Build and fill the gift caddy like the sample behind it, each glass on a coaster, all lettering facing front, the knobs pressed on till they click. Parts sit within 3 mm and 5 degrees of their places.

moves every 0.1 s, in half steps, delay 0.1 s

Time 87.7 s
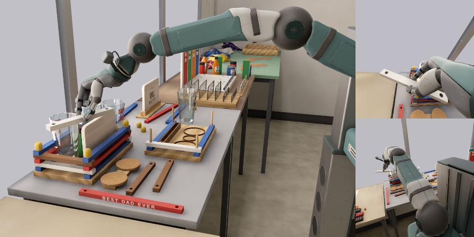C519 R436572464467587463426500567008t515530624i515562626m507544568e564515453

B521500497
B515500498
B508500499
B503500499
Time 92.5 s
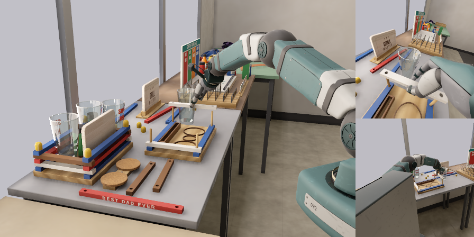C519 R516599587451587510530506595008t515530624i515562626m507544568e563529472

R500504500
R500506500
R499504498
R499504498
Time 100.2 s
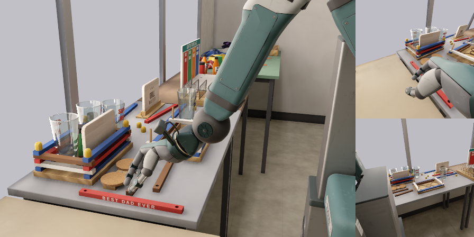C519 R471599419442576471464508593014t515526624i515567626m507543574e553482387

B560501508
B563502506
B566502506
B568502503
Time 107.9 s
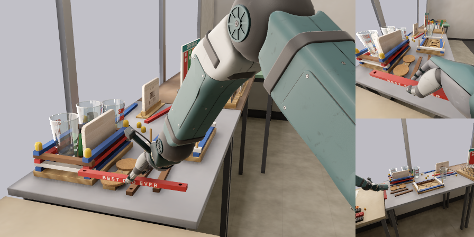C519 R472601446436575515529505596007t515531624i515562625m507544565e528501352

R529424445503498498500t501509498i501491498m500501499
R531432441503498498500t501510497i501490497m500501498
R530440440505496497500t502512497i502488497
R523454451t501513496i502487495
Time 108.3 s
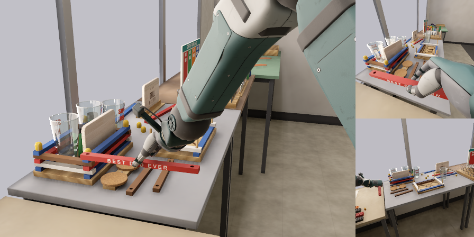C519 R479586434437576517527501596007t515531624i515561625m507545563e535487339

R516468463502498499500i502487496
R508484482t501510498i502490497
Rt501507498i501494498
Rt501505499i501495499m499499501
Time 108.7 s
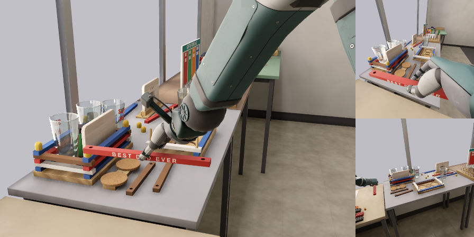C519 R482581429437576517527500596007t515531624i516561625m507545563e537483333

hold
R499500498m500499502
Rt500504499 B497500502
Ri500495498m500500502 B491500507
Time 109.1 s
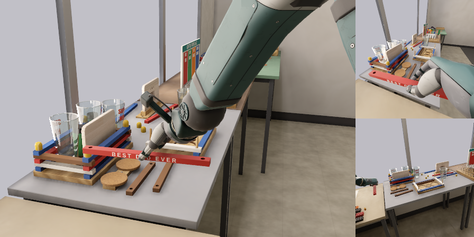C519 R482581429437576517527500596007t515531624i516562626m506544564e537483334

Rm500500502 B485500513
Rt500504499i500496499m500500502 B479500519
Rt501505499i501495499m500500502 B472499525
R500500500t501506499i501494499m500500501 B466499530
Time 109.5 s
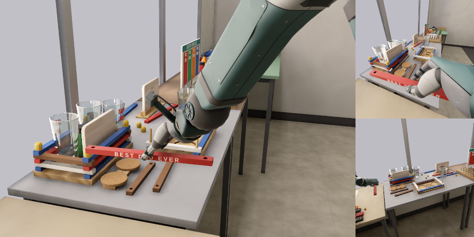C519 R483581429437576514522500598008t515531624i515562626m507544567e543483337

Ri501493498m500500499 B461499533
R500500500 B456498536
Rt500505499i500494499 B452498541
Rt500504499i500496499 B447497543
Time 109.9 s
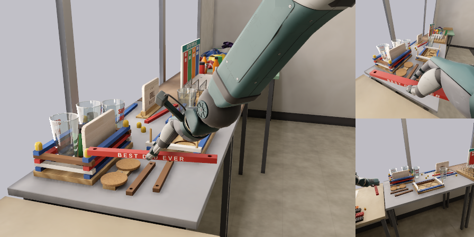C519 R486581430435576507512500599007t515531624i515562625m507544566e555483344

R500500500m500500501 B443497546
B439497548
Rm500500502 B436497549
B432496553
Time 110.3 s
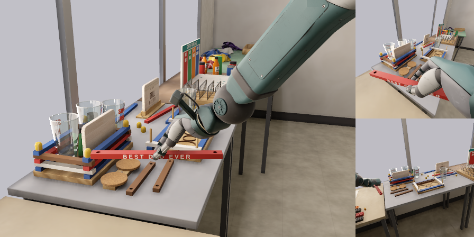C519 R490581431435576498497500600008t515531624i515562626m507544567e571483357

B430496555
B429496554
B428496554
B427496556
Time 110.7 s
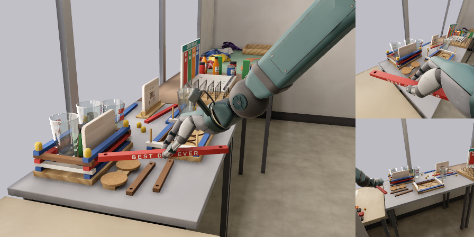C519 R494581434436576487480500598008t515531624i515562626m507544568e587483374

B427496556
B428495556
B429496555
B430496552
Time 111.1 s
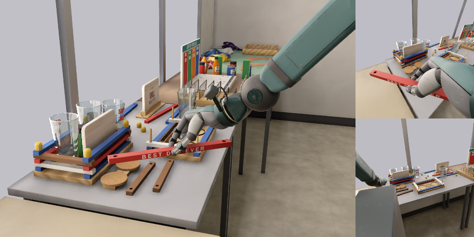C519 R498581437440576476463500593008t515531624i515562626m507544568e600483395

B432496551
B435496550
B438496547
B441497544
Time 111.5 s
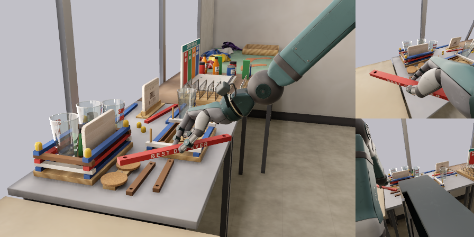C519 R501581441444576466449500586008t515531624i515562626m507544568e608483415

B445497540
B450497538
B455498535
B460498529
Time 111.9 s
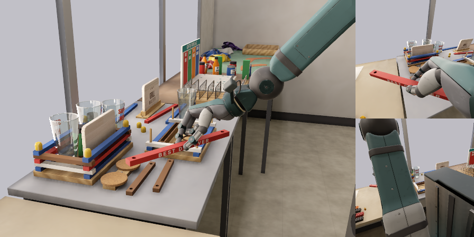C519 R503581444448576460439500580008t515531624i515562626m507544568e613483432

B465498525
R500500500 B471499520
B477499514
R500500500 B483499510
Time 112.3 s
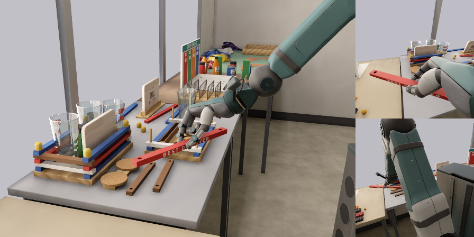C519 R504581447452576456433500575008t515531624i515562626m507544568e614483442

B489499507
R500498500 B495499503
B497499502
B493499502
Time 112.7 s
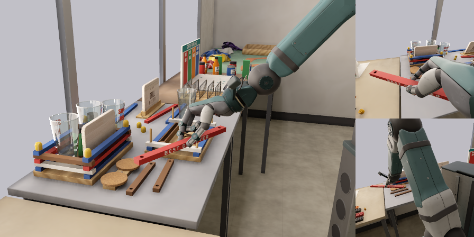C519 R504581448452576456432500574008t515531624i515562626m507544568e614483445

B486499501
B479499499
B473499495
B468500493
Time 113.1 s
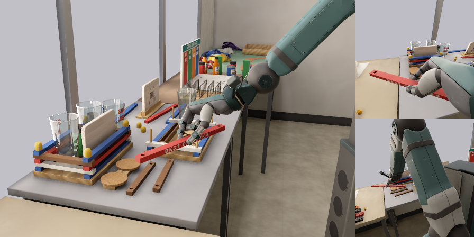C519 R504581454453576455431500572008t515531624i515562626m507544568e615483453

B462500491
B457500492
B452501492
B447501492
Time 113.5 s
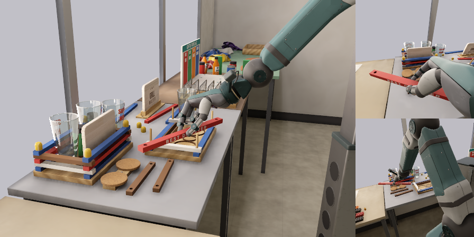C519 R505581470453576455431500573008t515531624i515562626m507544568e615483472

B443501494
B439501495
B436501495
R500500500 B432502496
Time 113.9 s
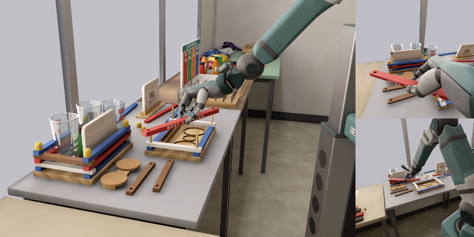C519 R505581501453576456432500573008t515531624i515562626m507544568e615483498

B430502496
B429502499
B429501501
B427501501
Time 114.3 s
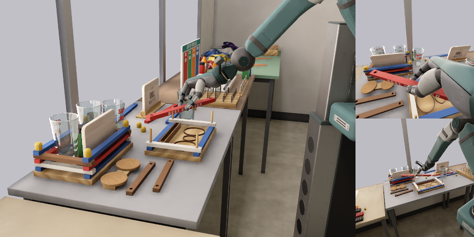C519 R506581533452576456432500574008t515531624i515562626m507544568e616483530

B427501500
B428501500
B429501501
B430501502
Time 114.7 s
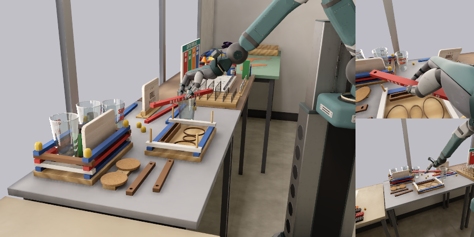C519 R506581566452576456433500574008t515531624i515562626m507544568e617483562

B433501502
B436501502
B439500502
B443500502
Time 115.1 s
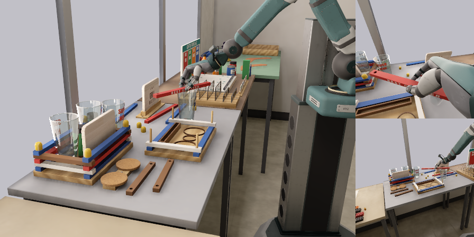C519 R507581594452576456433500574008t515531624i515562626m507544568e617483590

B447500500
B451501499
B456500500
B462500502
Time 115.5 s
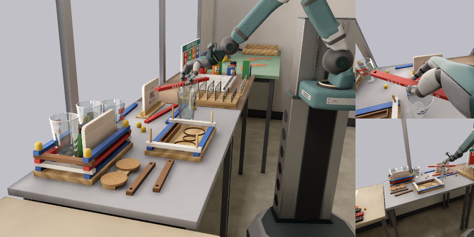C519 R508581614452576456433500574008t515531624i515562626m507544568e618483612

B468500501
B473500499
B479500500
B485500500
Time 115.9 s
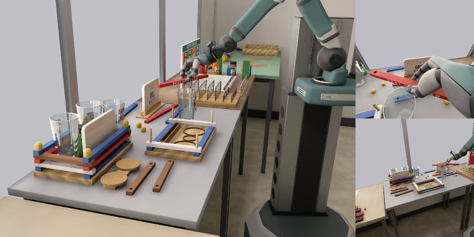C519 R508581628452576456433500574008t515531624i515562626m507544568e618483624

B491500499
hold
hold
hold
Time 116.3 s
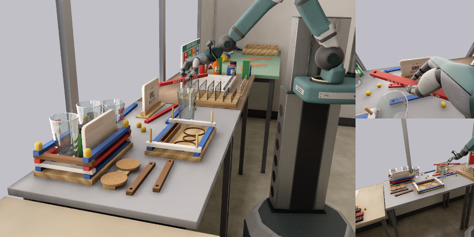C519 R508581630452576456433500574008t515531624i515562626m507544568e618483626

hold
R499500473500494500500 B500500500
R499500441500490500500
R501500419500486500500
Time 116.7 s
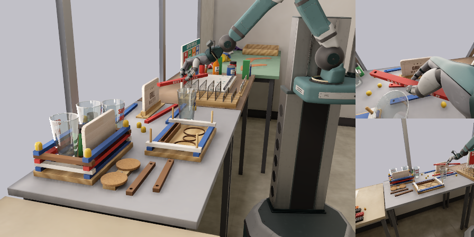C519 R508581624454576454430500571008t515531624i515562626m507544568e618483624

R503498407500482500500
R505500399501480502500
R509500397501480502500
R513500396500480500500
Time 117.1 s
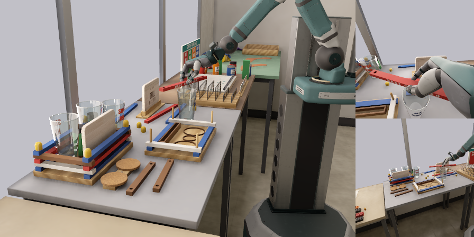C519 R509581606459576449422499562008t515531624i515562626m507544568e618483619

R518500396498482501500
R520500397498482501500
R523502398500480500500
R529504399500480500500
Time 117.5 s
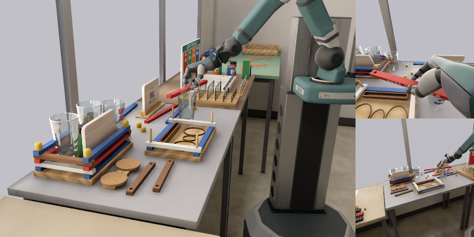C519 R514582581468576443413499549008t515531624i515562626m507544568e619483612

R531510400500480500500
R533518404498482501500
R536526409498482501500
R537544418500484500500
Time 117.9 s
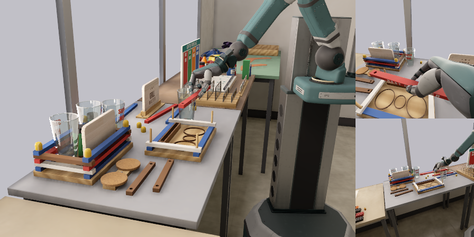C519 R520585563475576440407499538008t515531624i515562626m507544568e618484606

R531558432500486500500
R520558454498492501500
R511550478498496501500
R507530492
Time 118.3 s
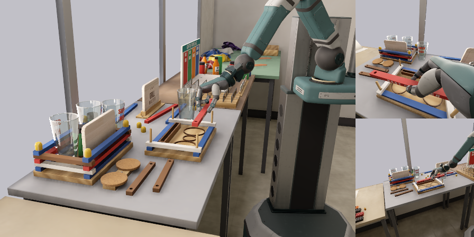C519 R526598551480575437404499529008t515531624i515562626m507544568e613490599

hold
hold
hold
R498500501501500497500
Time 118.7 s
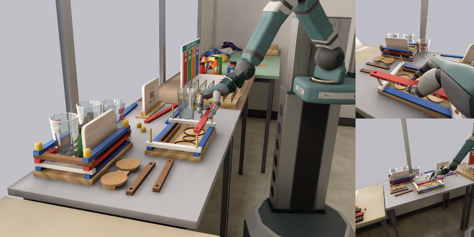C519 R526599551480575437404499529008t515531624i515562626m507544568e612491599

hold
R500500500501500497500
R500502500500500496500
hold
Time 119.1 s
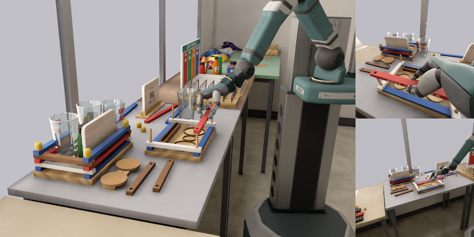C519 R526599551481576438404501529008t515531624i515562626m507544568e612491599

R500504500
R501508502500500500500
R501512502
R500516500
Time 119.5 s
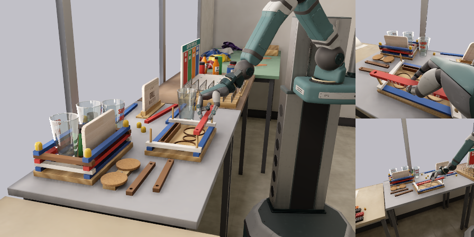C519 R526601551482576438404501530008t515531624i515562626m507544568e611491599

R500516500
R500510500
hold
R500500500
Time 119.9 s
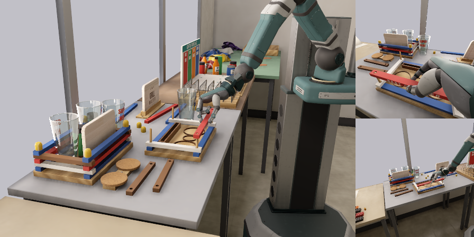C519 R526603551482576438404501530008t515531624i515562626m507544568e610493598

hold
R500504500
R500522500
R500542500
R500546500
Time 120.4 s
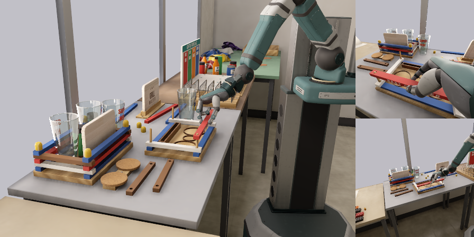C519 R526607551482576438404501529008t515531624i515562626m507544568e607496597

R500538500t500503499i501497499
R500522500t500501500i500499500
Rt500499500i500501500
Rt500497500i499503500
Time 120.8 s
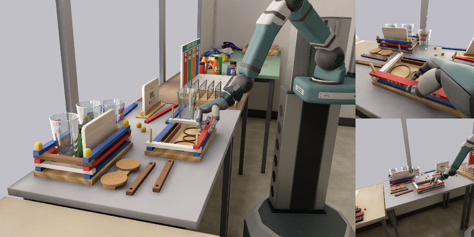C519 R526613551482576438404501529009t515530624i515563626m507544568e604499595

R501500502t500495500i500505500
Rt500493500i500507500m500500502
Rt500496500
R500500500i500503500
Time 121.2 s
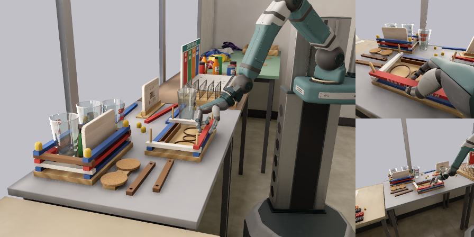C519 R526614551482576438404501530017t515524624i515568626m507544569e604499595

Rm499500502
hold
R500494500m500500502
R498468501m500500502
R496440505502500499500m500500502
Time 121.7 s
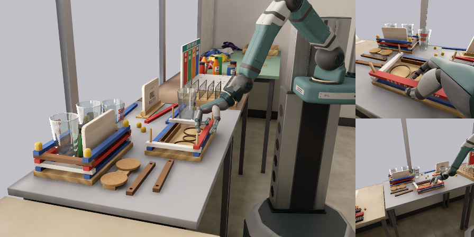C519 R526611551482576438404501530019t515524624i515570626m506544572e605497596

R484420520504502500500m500500502
R468416536507504501500m500500502
R452428554511504499500
R442448569514506497500
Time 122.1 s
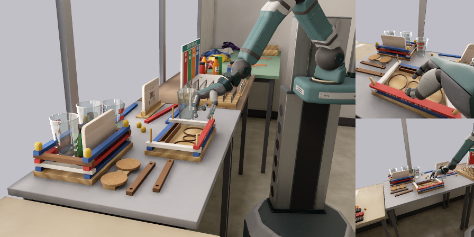C519 R521596557481578441405500531019t515524624i515570626m506544574e613489603

R437468581515506498500
R436480586515506498500
R439490591514506497500
R444496596514506497500
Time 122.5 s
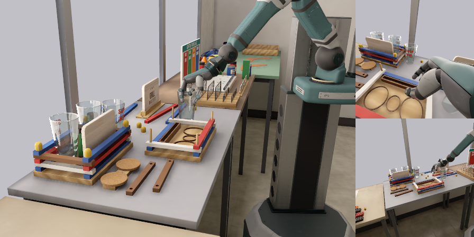C519 R507589574480585451407499535019t515524624i515570626m506544574e610489609

R445498599514506497500
R450498599514506497500
R454498602513506495500
R457500604513506495500
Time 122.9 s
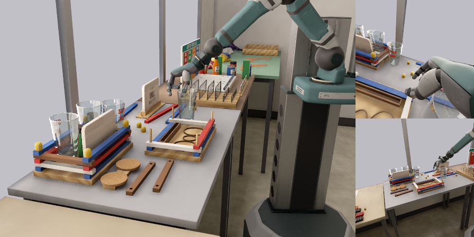C519 R495589598482591462408498540019t515524624i515570626m506544574e605493616

R462502604513504495500
R465506605513504495500
R469514604510504494500
R473526604510504494500
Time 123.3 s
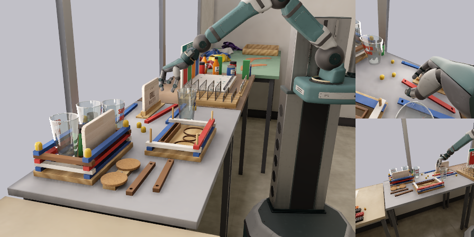C519 R488590618484594470409498542019t515524624i515570626m506544574e599498623

R478542600510504494500
R484556589509504495500
R487574571507502496500
R493586552505502497500
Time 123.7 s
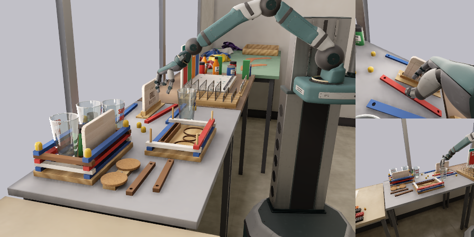C519 R484603639489597478410500544019t515524624i515570626m506544574e592508631

R497578531
R500560516
R501532506
R501510502
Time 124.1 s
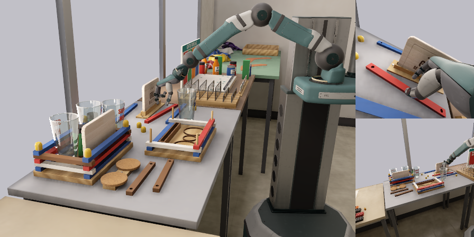C519 R483616644489597479411500545018t515524624i515570626m506544574e588516633

hold
hold
R500518500
R502536499
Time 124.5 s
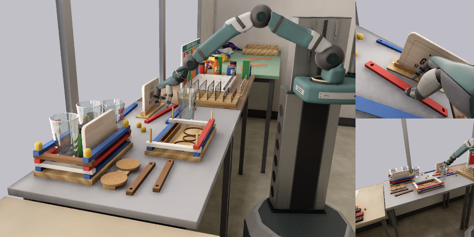C519 R483618644489597479411500545018t515524624i515570626m506544574e587517633

R502540499
R500532500t500505500i500494500
R500518500
R501508502t500505500i500493500
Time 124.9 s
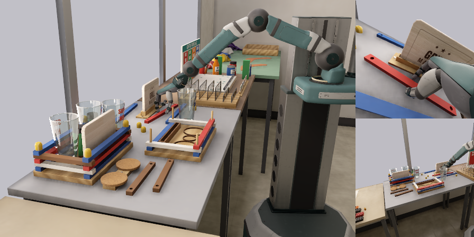C519 R483625643489597479411500545013t515527624i515566626m506544574e585521634

Rt500505500i500495500
R500502500t500501499i500497499
Rt500506499i501493498m500500499
Rt501510498i502489497m500500497
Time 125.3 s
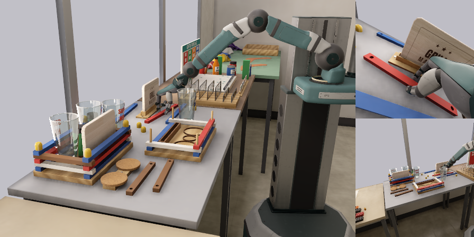C519 R483625644489597479411500545008t515530624i516561625m506544574e585521634

Rt501514496i502487496
Rt502515496i502487496m500500497
R500496500t501513496i501488496m500500497
R500474500t501510497i501491497m500500497
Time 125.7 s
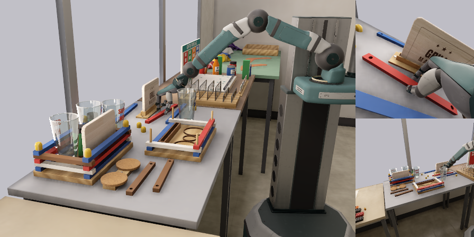C519 R483624644489597479411500545007t515531624i516561625m506544570e585520634

R498446501t500505499i500495499m500500497
R500420500t500503499i500497499m500500497
R499406498m500500497
R498400497m500500499
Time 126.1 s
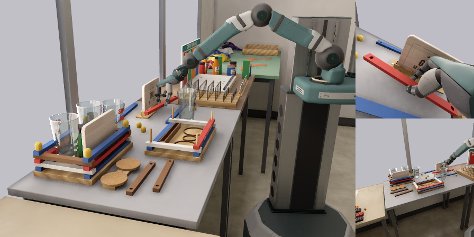C519 R483607643489597479411500545008t515530624i515561625m507544566e590512633

R496400497
R496402497t501505499i501495499
R496408497t501506499
R499424498t501507499i501494499m500500499
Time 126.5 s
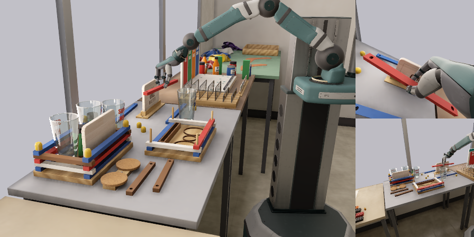C519 R482588643489597479411500545008t515530624i516561625m507544566e596503632

R499446498502498499500
R499472498t500505499
R497492499500500500500t500504499i500495499
R500500500t500503499i500496499m500500501
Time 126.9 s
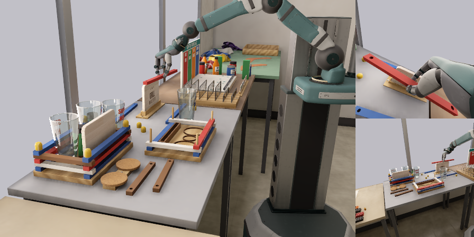C519 R482581643489597479410500544008t515530624i515561626m507544566e598501631

Rm500500502
B501500500
Rt500503499i500497499m500500502 B508500503
Rt500502499i500498499m500500502 B520500509
